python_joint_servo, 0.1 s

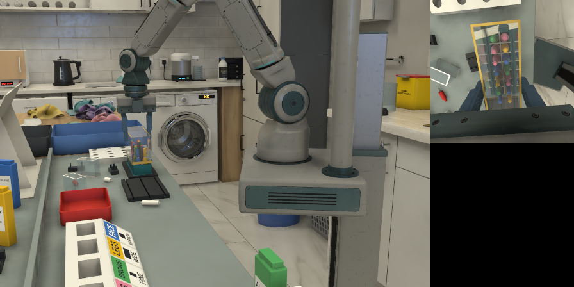R joints -24 24 -36 117 20 44 42, 491 -48 114, 0 0 -100, -92 -40 0, 58. Torso joints 538. Base. Camera 110 1258 381, 11 -97 -21, -99 -11 -1
arm.servo_j([-0.411, 0.427, -0.628, 2.042, 0.353, 0.776, 0.727])
arm.gripper.move(0.058)
torso.move(0.538)
base.move(0.000, 0.000, 0.000)

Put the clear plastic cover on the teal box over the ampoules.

arm.servo_j([-0.409, 0.430, -0.624, 2.048, 0.357, 0.767, 0.723])
arm.gripper.move(0.054)
